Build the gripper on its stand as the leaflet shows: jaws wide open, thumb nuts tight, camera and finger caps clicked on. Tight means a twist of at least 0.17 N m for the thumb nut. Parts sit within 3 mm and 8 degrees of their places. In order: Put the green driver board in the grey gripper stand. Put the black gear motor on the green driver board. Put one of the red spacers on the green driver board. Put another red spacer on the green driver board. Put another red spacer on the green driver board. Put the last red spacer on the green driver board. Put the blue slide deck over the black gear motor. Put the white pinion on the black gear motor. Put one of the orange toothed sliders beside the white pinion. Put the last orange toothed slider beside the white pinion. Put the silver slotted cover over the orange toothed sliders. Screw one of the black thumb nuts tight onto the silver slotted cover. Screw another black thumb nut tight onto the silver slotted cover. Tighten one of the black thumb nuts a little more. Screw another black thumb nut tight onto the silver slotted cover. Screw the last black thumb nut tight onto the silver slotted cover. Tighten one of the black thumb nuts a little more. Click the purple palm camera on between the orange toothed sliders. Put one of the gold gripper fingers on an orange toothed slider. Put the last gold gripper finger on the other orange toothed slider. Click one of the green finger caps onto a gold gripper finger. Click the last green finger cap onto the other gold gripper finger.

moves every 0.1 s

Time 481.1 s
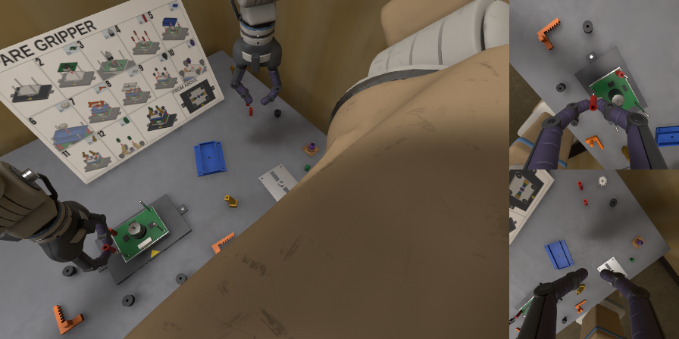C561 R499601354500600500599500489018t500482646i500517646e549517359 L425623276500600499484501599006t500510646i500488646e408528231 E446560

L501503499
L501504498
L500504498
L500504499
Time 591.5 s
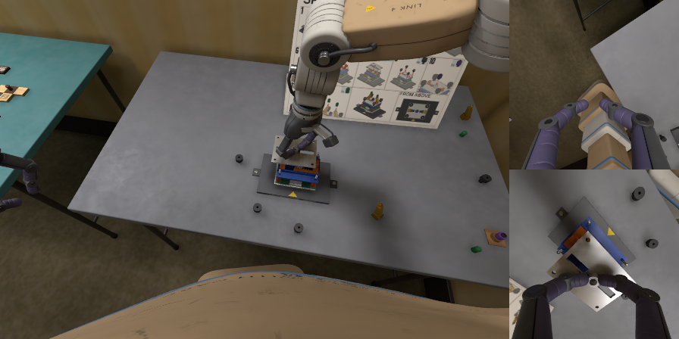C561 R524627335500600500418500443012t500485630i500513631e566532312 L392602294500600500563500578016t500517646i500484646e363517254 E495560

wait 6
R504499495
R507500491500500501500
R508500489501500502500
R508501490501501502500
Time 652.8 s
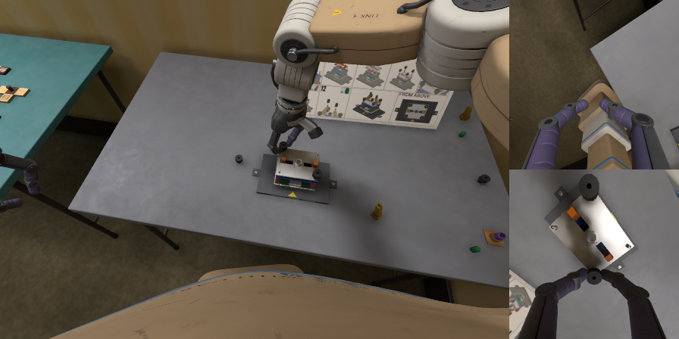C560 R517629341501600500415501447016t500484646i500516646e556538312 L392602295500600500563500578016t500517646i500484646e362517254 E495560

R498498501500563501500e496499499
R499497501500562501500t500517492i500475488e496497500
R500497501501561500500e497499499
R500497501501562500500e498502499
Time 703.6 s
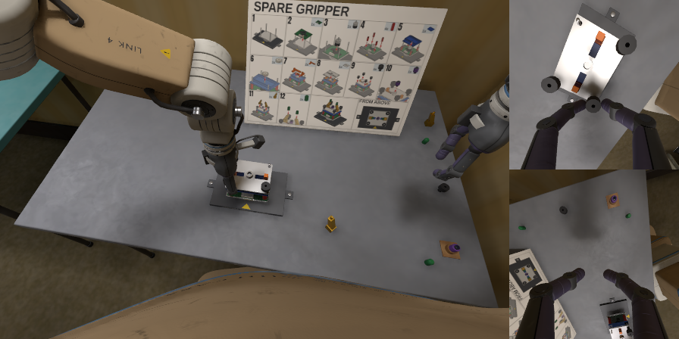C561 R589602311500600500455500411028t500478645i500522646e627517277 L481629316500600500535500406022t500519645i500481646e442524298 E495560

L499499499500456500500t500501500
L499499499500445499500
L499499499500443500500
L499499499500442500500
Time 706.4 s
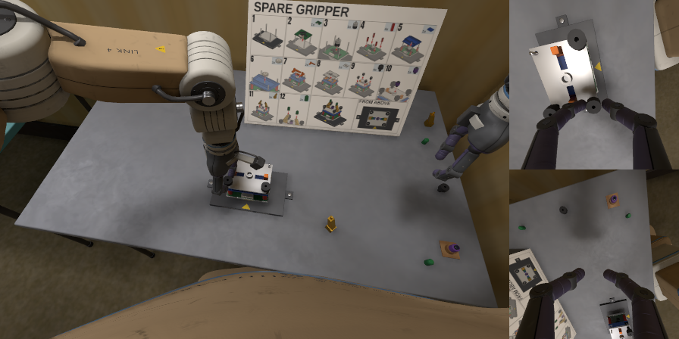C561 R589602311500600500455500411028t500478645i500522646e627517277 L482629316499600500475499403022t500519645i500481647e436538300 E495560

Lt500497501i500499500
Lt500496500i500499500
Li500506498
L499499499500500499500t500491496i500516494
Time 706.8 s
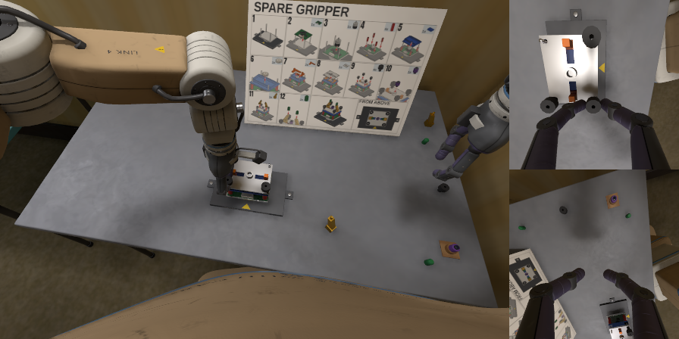C560 R589602311500600500455500411028t500478645i500522646e627517277 L482629316499600500486500401019t500517646i500482646e436539300 E495560

Lt500485493i500524490
Lt500484492i500525489
L499498499500504500500t500484492
L499498499500525500500t500484493e505490500
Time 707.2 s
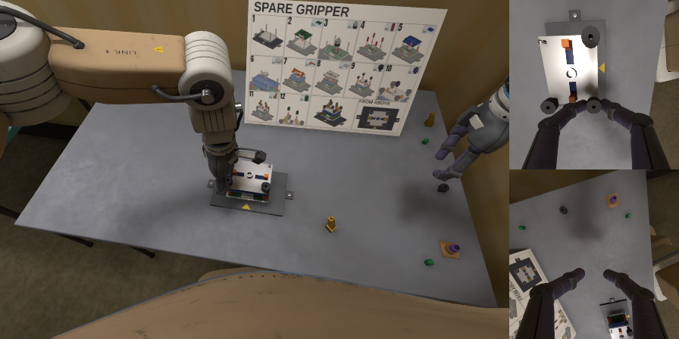C561 R589602311500600500455500411028t500478645i500522646e627517277 L482629316500600499481499402016t500516645i500484646e435539300 E495560

L499498499500547500500
L499498499500560500500
L499498499500560500500
L499498499500562500500
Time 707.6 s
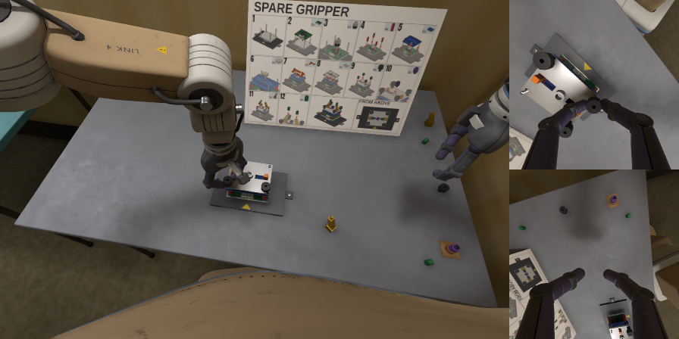C561 R589602311500600500455500411028t500478645i500522646e627517277 L481629316499600500414499448016t500516645i500484646e437534300 E495560

L499498499500561500500e508485498
L499498499500561500500
L499498499500562500500
L499498499500562500500e506493498
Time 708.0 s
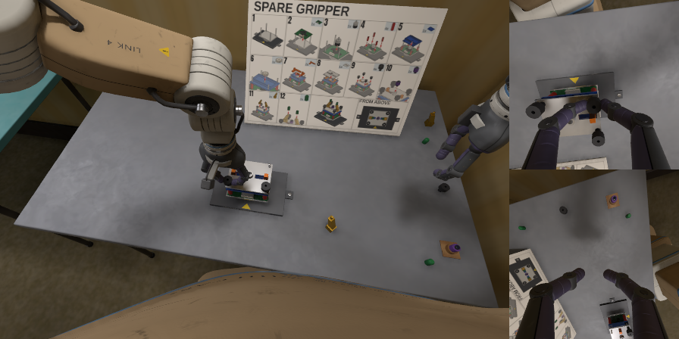C561 R589602311500600500455500411028t500478645i500522646e627517277 L481629316499600500406499533016t500516645i500484646e440528299 E495560

L499498499500561500500e501498500
L499498499500563500500e501500500
L499498499500563500500e501499500
L499498499500562500500e501499500
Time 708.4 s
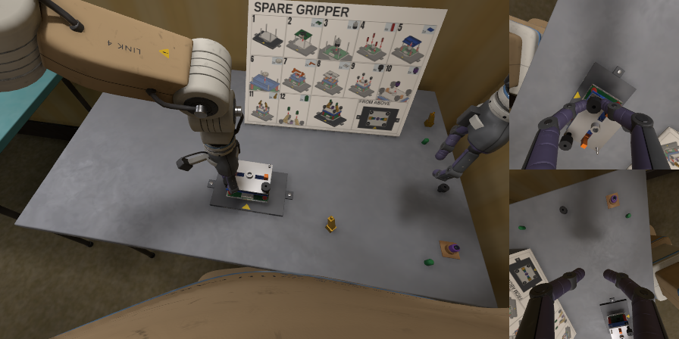C561 R589602311500600500455500411028t500478645i500522646e627517277 L481629316500600500466500594016t500516645i500484646e440527299 E495560

L499498498500561500500e500503500
L499498498500562500500e500503500
L499498498500562500500
L499498499500561500500e502498500
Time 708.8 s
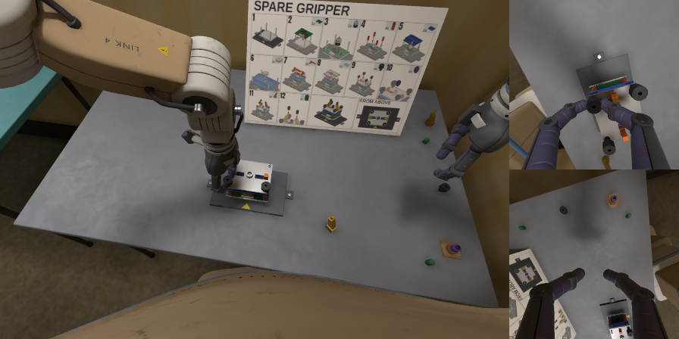C561 R589602311500600500455500411028t500478645i500522646e627517277 L482629316500600500550500586016t500516645i500484646e440526299 E495560

L499498499500562500500e499501501
L499498499500562500500e499503501
L499498498500562500500e501500500
L499498499500562500500e501500500
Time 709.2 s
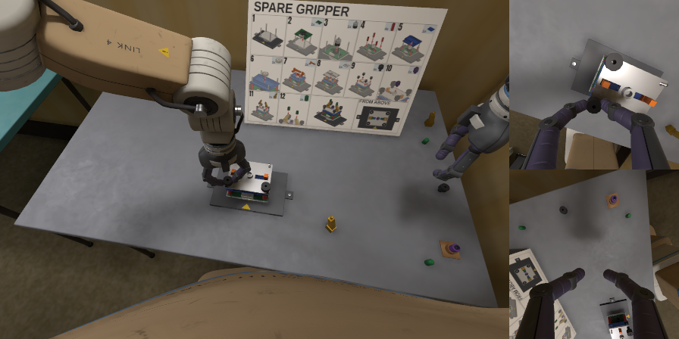C561 R589602311500600500455500411028t500478645i500522646e627517277 L482629316500600500599500516016t500516645i500484646e440527299 E495560

L499498499500562500500e501500500
L499498499500562500500e501498500
L499498499500562500500t500487495i500518493e502499500
L499498499500561500500t500496498i500506498
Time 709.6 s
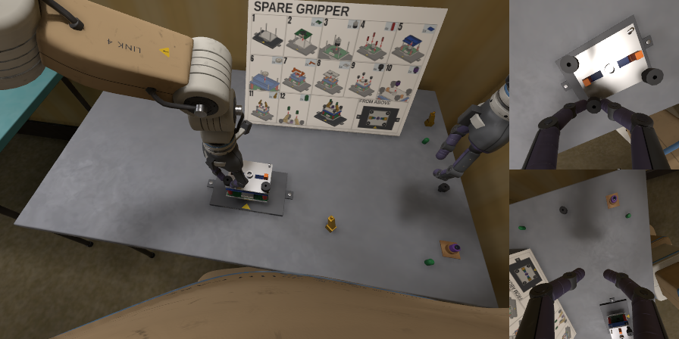C561 R589602311500600500455500411028t500478645i500522646e627517277 L482629316500600500575500434016t500516646i500484646e440527299 E495560

L499498499500558500500t500501500i500499500
L499498499500537500500t500503500i500497500
L499498499500510500500t500503500i500497500
L499498499500479499500
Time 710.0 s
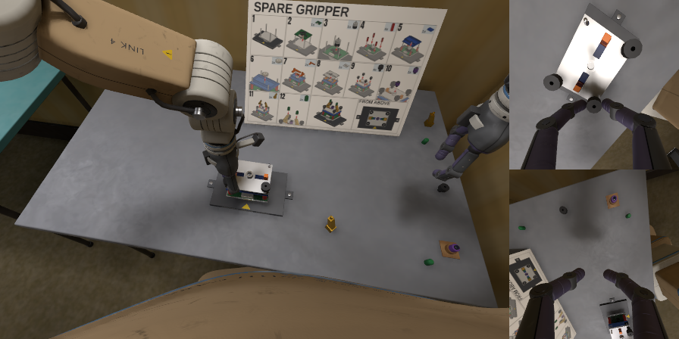C561 R589602311500600500455500411028t500478645i500522646e627517277 L482629316499600500543500410023t500520646i500481646e442524298 E495560

L499499499500455499500
L498499498500442500500t500501500i500498500
L499499498500440500500t500501500
L499499499500440500500t500501500
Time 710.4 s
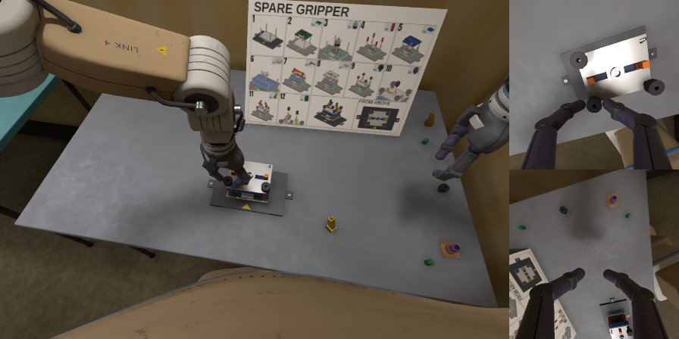C561 R589602311500600500455500411028t500478645i500522646e627517277 L481629316500600500595499469026t500521646i500479646e438529300 E495560

L499499499500440500500t500501500
L499499499500440500500
L499499498500440500500
L499499498500441501500e501509500
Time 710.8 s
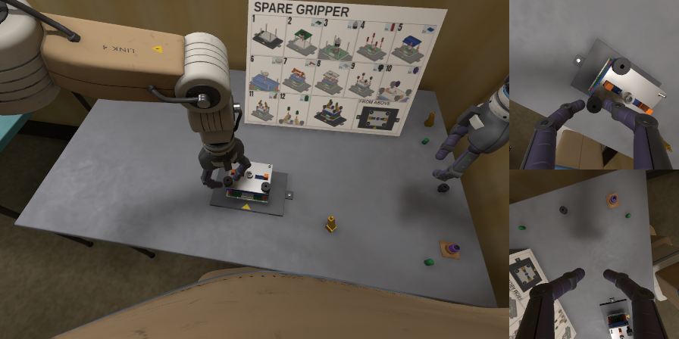C561 R589602311500600500455500411028t500478645i500522646e627517277 L481629316501600500585500552027t500522646i500479646e436535300 E495560

L499499499500440501500e502505499
L500498499500440500500e502501500
L500498499501440500500e501501499
L499499498500439500500e502500500
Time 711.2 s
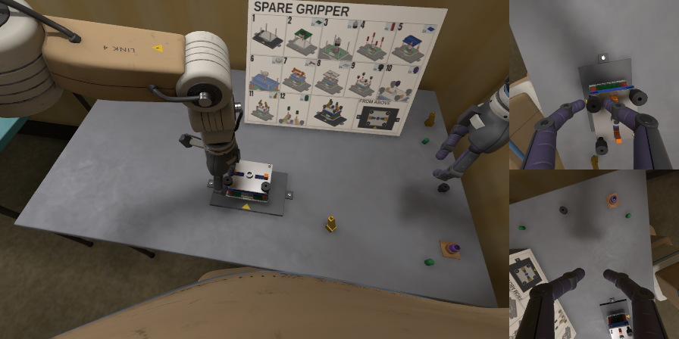C561 R589602311500600500455500411028t500478645i500522646e627517277 L482629316500600500516499599027t500522646i500479646e436536300 E495560

L499499498500439500500e504497500
L499499498500441500500
L499498499500441500500e502501500
L499499499500440500500e504498500
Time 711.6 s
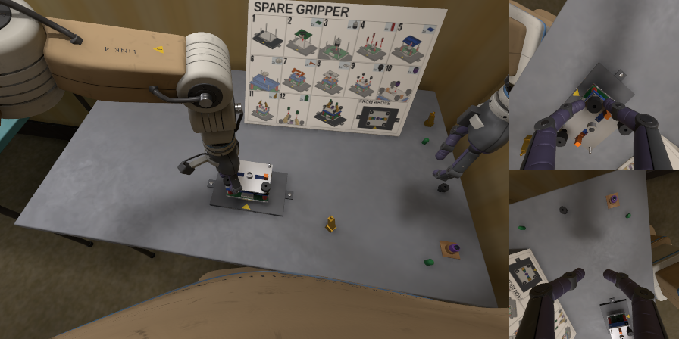C561 R589602311500600500455500411028t500478645i500522646e627517277 L481629316500600500436500577027t500522646i500479646e436536300 E495560

L499498499500440500500
L499499499500440500500e501501499
L498499499500440500500t500496500i500504500e502500500
L499499499500439500500e502498499
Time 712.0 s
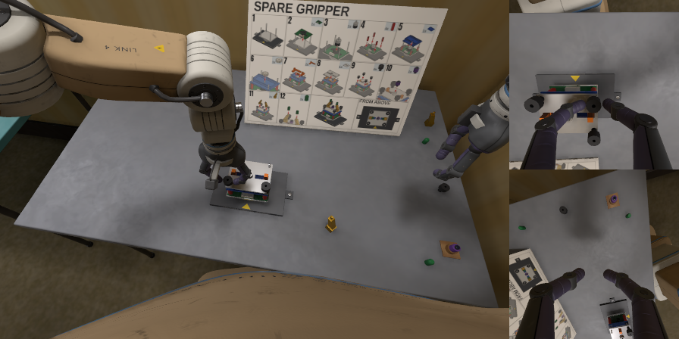C561 R589602311500600500455500411028t500478645i500522646e627517277 L481629316500600500400500502023t500520646i500480646e436535300 E495560

L500499498500443500500t500496500i500504500
L499498499500464500500t500496500i500501500e502501500
Lt500497499i500505499
Lt500491497i500514495
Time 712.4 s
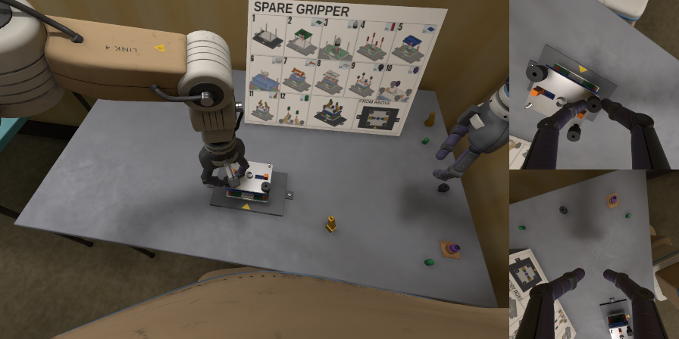C561 R589602311500600500455500411028t500478645i500522646e627517277 L481629316500600500408500460018t500517646i500483646e436536300 E495560

Lt500485493i500523490
L499499498t500484493i500523489
Lt500483493i500524489
L499498498500504500500
L499498499500524500500
L499498499500546500500
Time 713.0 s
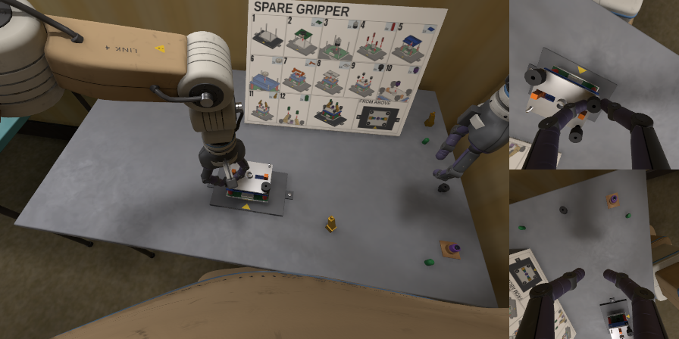C561 R589602311500600500455500411028t500478645i500522646e627517277 L481629316500600500404499473016t500516645i500484646e436535300 E495560

L499498498500558500500
L499498498500559499500
L499498499500559499500e506486498
L499499499500561500500
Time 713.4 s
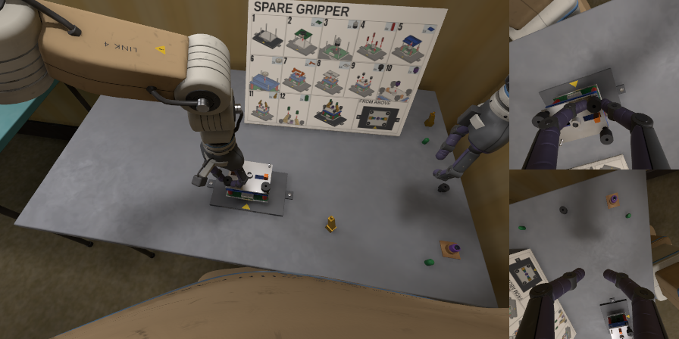C561 R589602311500600500455500411028t500478645i500522646e627517277 L482629316500600500415500553016t500516646i500484646e438530300 E495560

L499498498501561500500
L499498498500560500500e506494498
L499498499500561500500e501499500
L499498499500561500500e501501500
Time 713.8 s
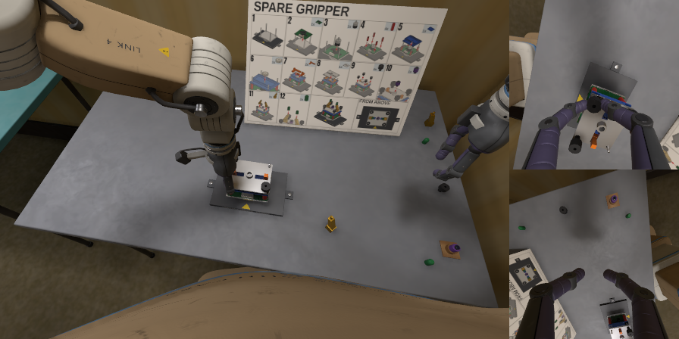C561 R589602311500600500455500411028t500478645i500522646e627517277 L481629316500600500486500599016t500516646i500484646e440527299 E495560

L499498498500561500500e501499500
L499498499500561500500e501500500
L499498499500560500500e501503500
L499498499500560500500e499502501
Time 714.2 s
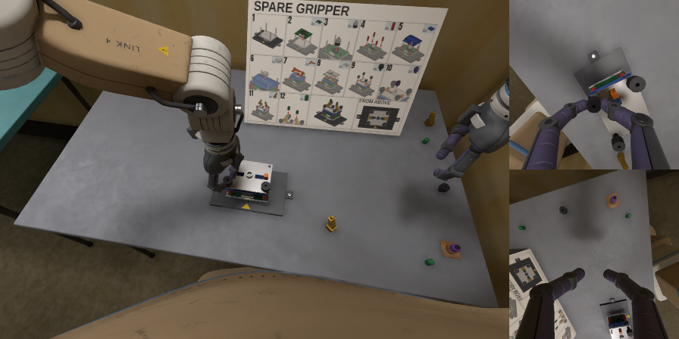C561 R589602311500600500455500411028t500478645i500522646e627517277 L482629316500600500566500575016t500516646i500484646e440527299 E495560

L499498499500560500500
L499498499500560500500e501497500
L499498499500560499500e500502500
L499498499500561499500e500502500
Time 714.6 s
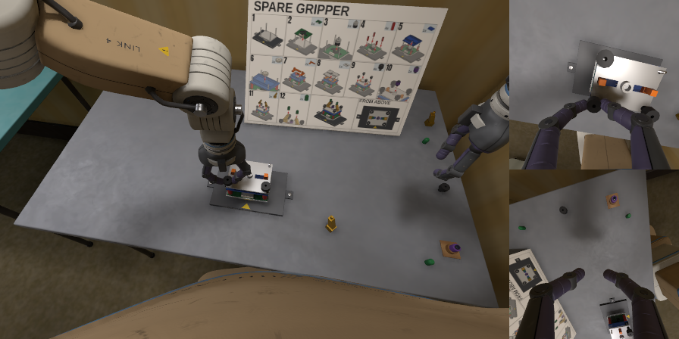C561 R589602311500600500455500411028t500478645i500522646e627517277 L481629316500600500600500498016t500516646i500484646e440526299 E495560

L499498499500560500500e502500500
L499498499500561500500t500487495i500518493e502500500
L499498499500560500500t500496499i500506498
L499498499500557500500t500501500i500499500
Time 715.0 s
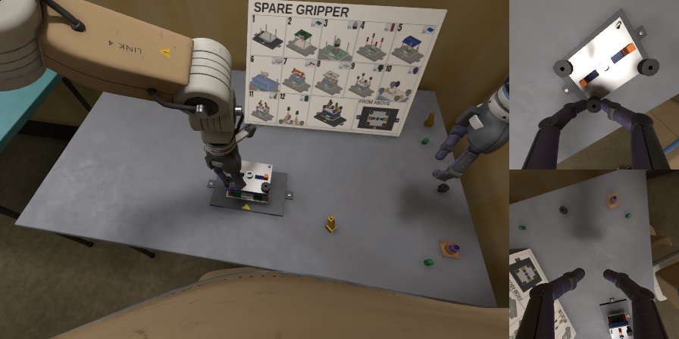C561 R589603311500600500455500411028t500478645i500522646e627517277 L482629316500600500564500423017t500517646i500484646e441526299 E495560

L499498499500536500500t500503500i500497500
L499499499500510500500t500504500i500496500
L499499499500479499500
L499499499500456499500
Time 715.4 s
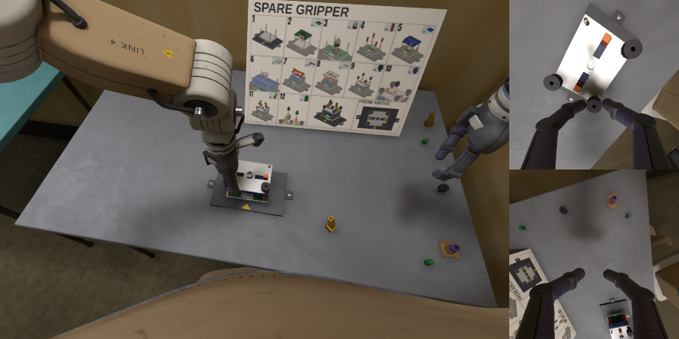C561 R589603311500600500455500411028t500478645i500522646e627517277 L481629316500600500548500412025t500521646i500480646e441525299 E495560

L499499498500445500500
L499499498500443500500t500501500i500499500
L499498499500442500500
L499499499500441501500
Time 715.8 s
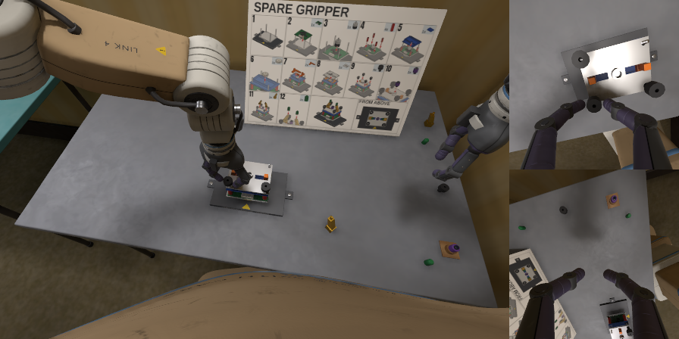C561 R589602311500600500455500411028t500478645i500522646e627517277 L482629316501600499596499473027t500522646i500479646e438530300 E495560

L499499498500441501500
L499499498501443500500
L499499499501442500500e497510500
L499499499500442500500
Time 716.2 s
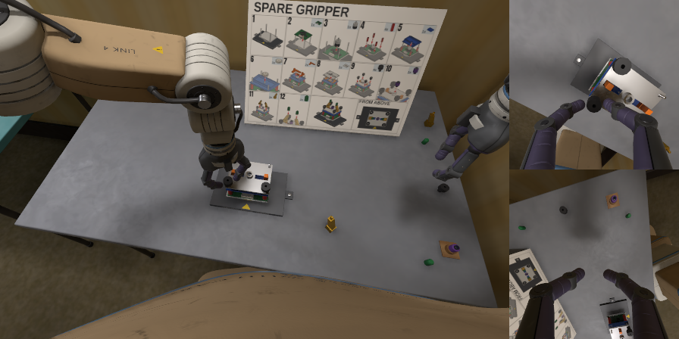C561 R589602311500600500455500411028t500478645i500522646e627517277 L482629316500600500585500553027t500522646i500479646e436535300 E495560

L499498499500442500500e502501500
L499498498500442500500e504499501
L499499498500443500500e503498500
L499500499500442500500e503501500
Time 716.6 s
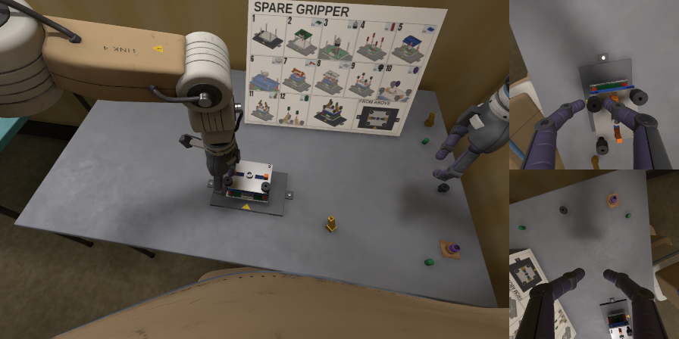C561 R589602311500600500455500411028t500478645i500522646e627517277 L481629316500600500518500598027t500522646i500479646e436536300 E495560

L499499499500441500500e502503500
L499498499500441500500e502502500
L499499498500442500500e502498499
L499498499500441500500e503499500
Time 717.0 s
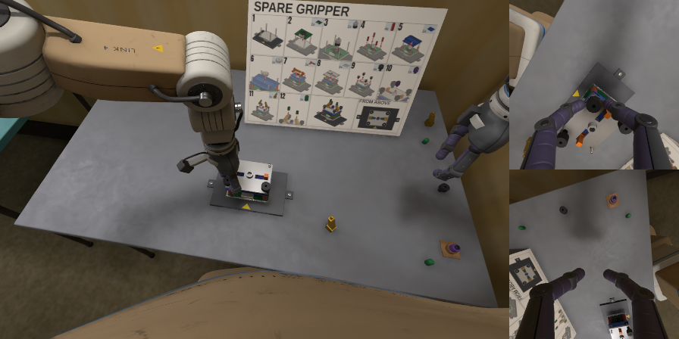C561 R589602311500600500455500411028t500478645i500522646e627517277 L481629316500600500439500579027t500522646i500479646e436536300 E495560

L499499499500441500500e503500500
L499499499500442500500e503500500
L499499498500443500500e502501500
L499498498500441500500e502500500
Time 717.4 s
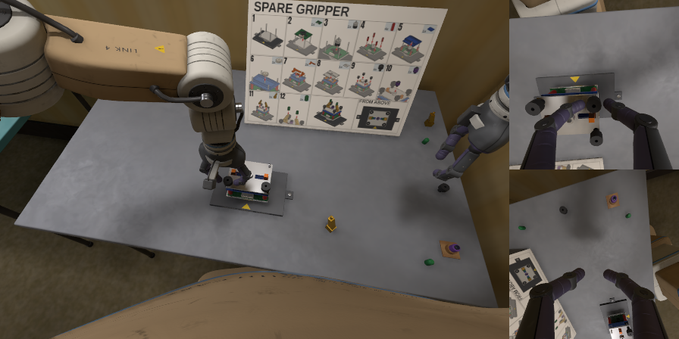C561 R589602311500600500455500411028t500478645i500522646e627517277 L481629316500600500400500508027t500522646i500479646e436536300 E495560

L499499499500441500500e502502500
L499499499501442500500e502500500
L499499499501443500500e500501499
L499498499500442500500t500495500i500505500e502500500
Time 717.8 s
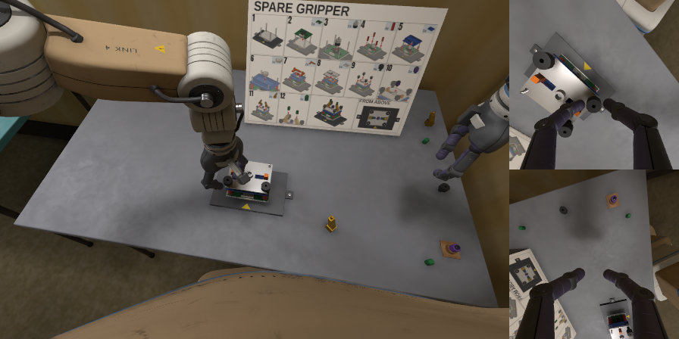C561 R589602311500600500455500411028t500478645i500522646e627517277 L481629316499600500427500432027t500522646i500479646e436536300 E495560

L499498499500441500500
L499499498500445500500t500495500i500505500
L499499498500465499500i500505500
L499499499t500496498i500505498
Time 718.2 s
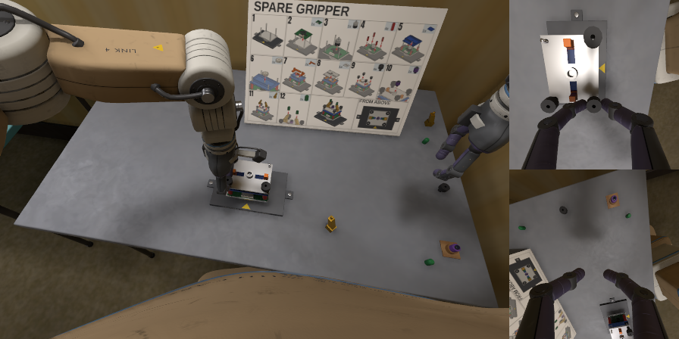C561 R589602311500600500455500411028t500478645i500522646e627517277 L481629316500600499490499401019t500518647i500482647e435539300 E495560

Lt500490496i500515494
Lt500484493i500523489
Lt500482492i500525488
hold
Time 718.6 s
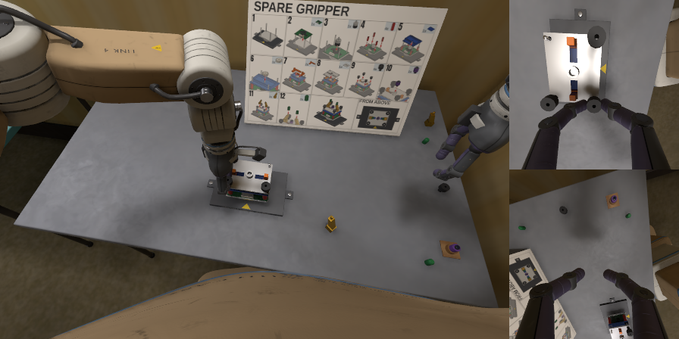C561 R589602311500600500455500411028t500478645i500522646e627517277 L481629316500600499491499400016t500516646i500484646e435539300 E495560

L499498499501504500500i500524489
L499498499501523500500t500483493e504491500
L499498499500544500500
L499498499500555500500
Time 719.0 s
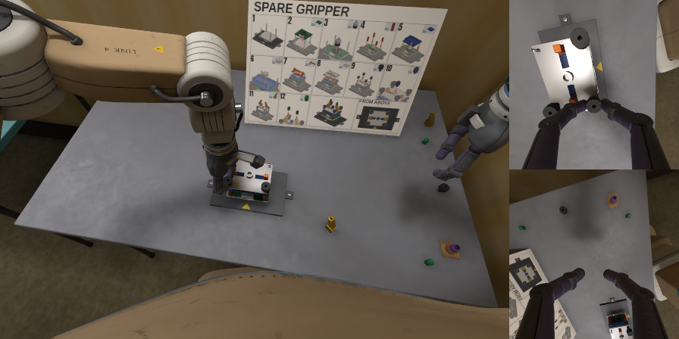C561 R589602311500600500455500411028t500478645i500522646e627517277 L482629316500600500461500408016t500516646i500484646e436536300 E495560

L499498499500557500500
L499498499500558500500
L499498499500558500500e508485498
L499498499500558500500
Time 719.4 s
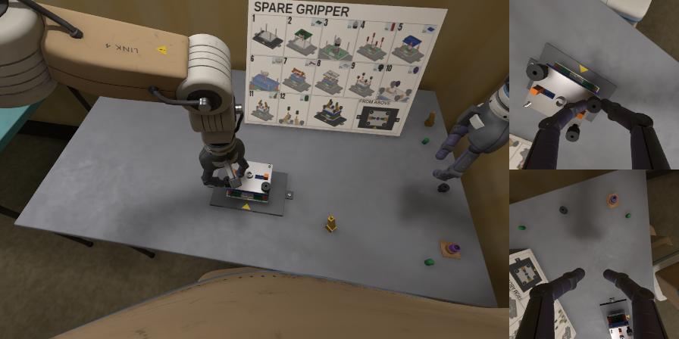C561 R589602311500600500455500411028t500478645i500522646e627517277 L482629316500600500406500467016t500516646i500484646e438531300 E495560

L499498499500557500500
L499498499500558500500
L499498499500559500500e504493499
L499498499500558500500e501498500
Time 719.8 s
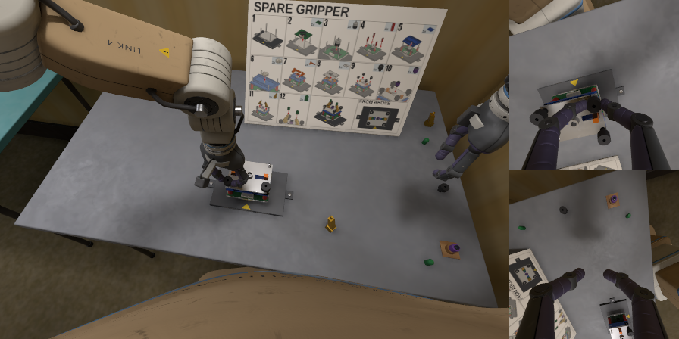C561 R589602311500600500455500411028t500478645i500522646e627517277 L481629316500600500412500547016t500516646i500484646e440527299 E495560

L499498499500557500500e501501500
L499498499500557500500e501501500
L499498499500557500500e501500500
L499498498500557500500e501500500
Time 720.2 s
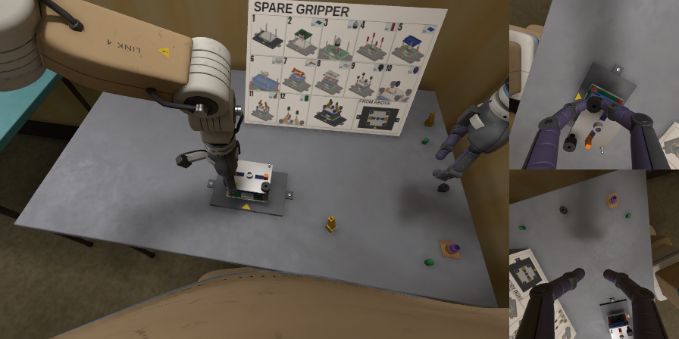C561 R589602311500600500455500411028t500478645i500522646e627517277 L481629316500600500474500596016t500516646i500484646e440527299 E495560

L499498498500559500500e501500500
L499498498500559500500e501500500
L499498499500557500500e501501500
L499498499500558500500e501500500
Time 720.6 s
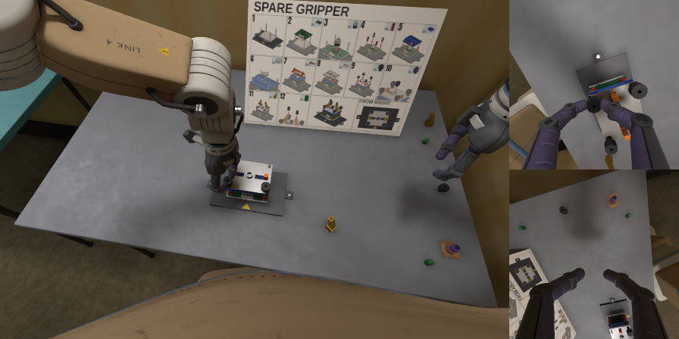C561 R589602311500600500455500411028t500478645i500522646e627517277 L481629316500600500554500584016t500516646i500484646e440527299 E495560

L499498498500558500500e501499500
L499498498500558500500e501500500
L499498499500558500500e499502501
L499498499500559500500
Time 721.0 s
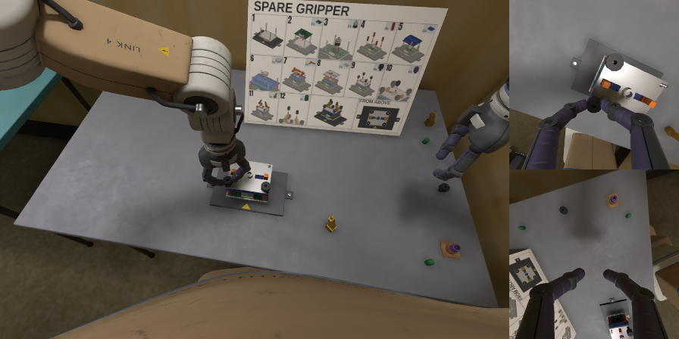C561 R589602311500600500455500411028t500478645i500522646e627517277 L482629316500600500598500518016t500516646i500484646e440527299 E495560

L499498499500558500500e502499500
L499498499500557500500e501503500
L498498499500557500500t500487495i500519492
L499498499500559500500t500496499i500507498
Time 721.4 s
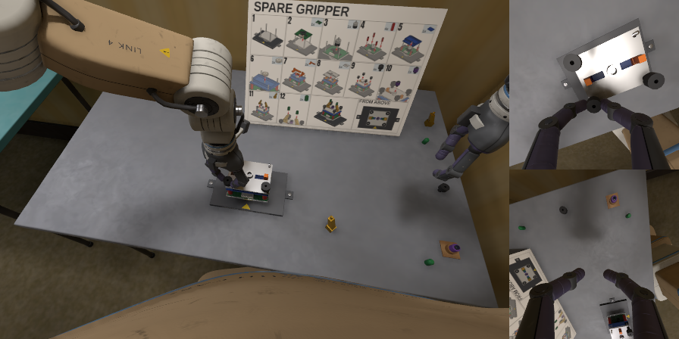C561 R589602311500600500455500411028t500478645i500522646e627517277 L482629316500600500580500440016t500516646i500484646e440526299 E495560

L499498499500554500500t500501500i500499500
L499498499500534500500t500503500i500497500
L499498499500510500500t500504500i500496500
L499498499500479500500
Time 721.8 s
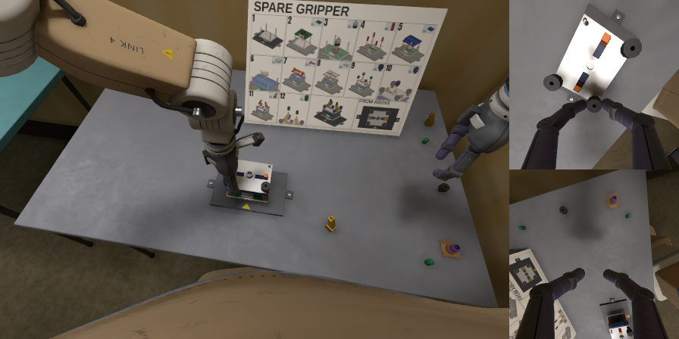C561 R589602311500600500455500411028t500478645i500522646e627517277 L481629316499600500541500409022t500520646i500481646e443523298 E495560

L499499499500456499500
L499499499500444499500t500501500
L499499498500442500500i500499500
L499499498500443501500
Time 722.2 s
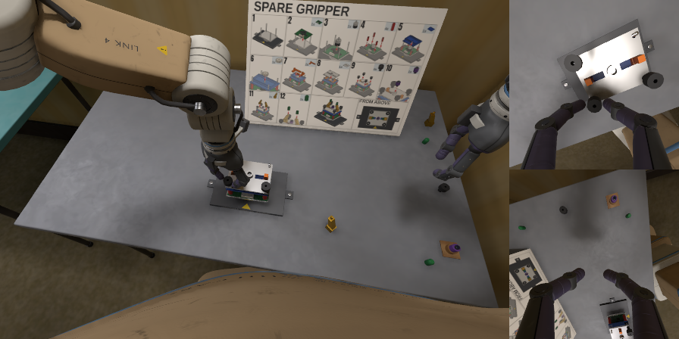C561 R589602311500600500455500411028t500478645i500522646e627517277 L482629316500600500590500457026t500522646i500479647e439528299 E495560

L499499499500441500500
L499499499500443500500
L499499498500442500500
L499499498500442500500
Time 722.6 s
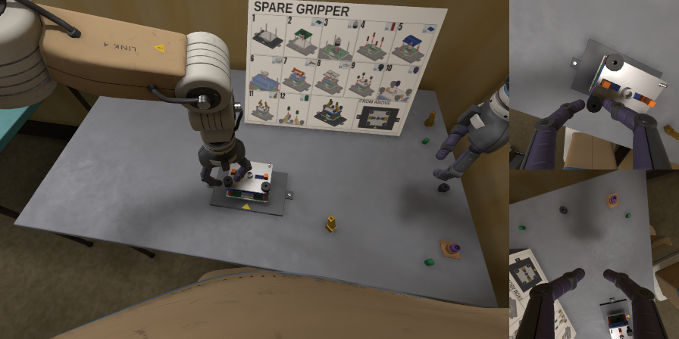C561 R589602311500600500455500411028t500478645i500522646e627517277 L482629316500600499593500538027t500522646i500478647e436533300 E495560

L499499499500441500500e500508501
L499499499500442501500e503502499
L499498499500441501500e504501500
L499499498500442500500e501500500
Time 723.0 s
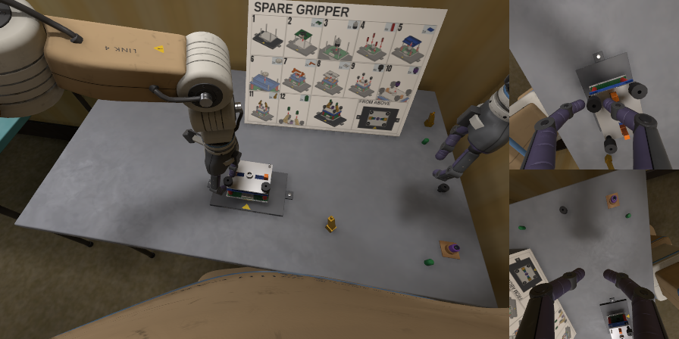C561 R589602311500600500455500411028t500478645i500522646e627517277 L482629316500600500534500594027t500522646i500478647e436536300 E495560

L499499499501442500500e501502500
L499499499500442500500e502500500
L499498498500441500500e501499499
L499498498500442500500e503501501
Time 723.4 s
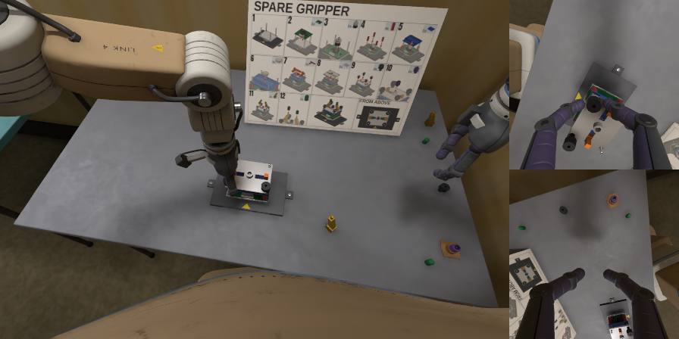C561 R589602311500600500455500411028t500478645i500522646e627517277 L481629316500600500454500589027t500522646i500478647e436535300 E495560

L499498499500441500500e502500500
L499499499500442500500e503500500
L499499499500442500500e502502500
L499499499500442500500e501501499
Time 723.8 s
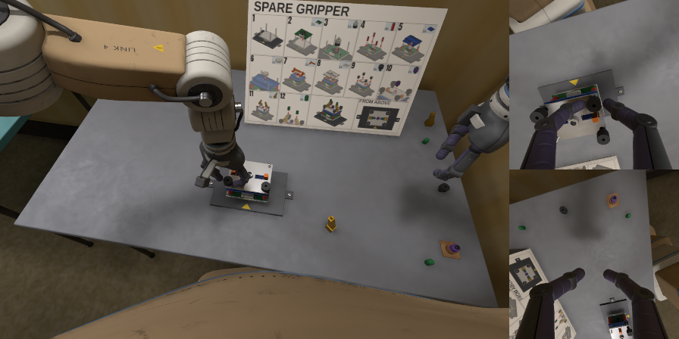C561 R589602311500600500455500411028t500478645i500522646e627517277 L482629316500600500403500526027t500522646i500478647e436536300 E495560

L499499499500441500500e503500500
L499499499500442500500e503499500
L499499498500441500500e502500500
L499498498501443500500e501501500
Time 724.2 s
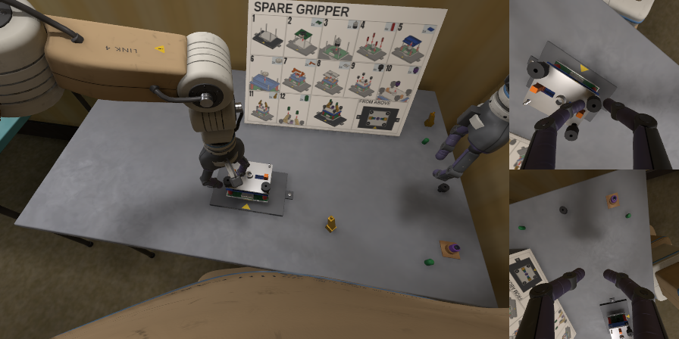C561 R589602311500600500455500411028t500478645i500522646e627517277 L481629316500600500416500446027t500522646i500478647e436536300 E495560

L499498499501442500500t500494500i500505500
L499499499500442500500e501506500
L499499499500445500500t500494500i500505500
L499498499500466500500t500499500i500505500e502501500
